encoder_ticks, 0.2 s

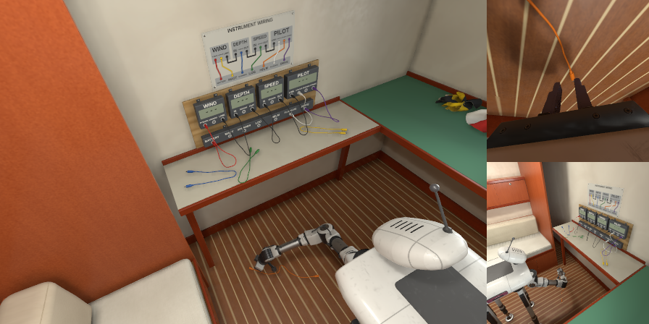R joints 21 61 -111 86 45 -54 44, 715 288 85, 28 23 -93, -63 77 0, 25. Torso joints 135. Base. Camera 12 524 1705, 69 -24 -68, -42 -90 -11
2282,2748,788,3029,2561,1435,2554,25,135,0,0,2048

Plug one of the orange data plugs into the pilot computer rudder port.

2222,2742,773,2938,2582,1498,2545,25,136,0,0,2048
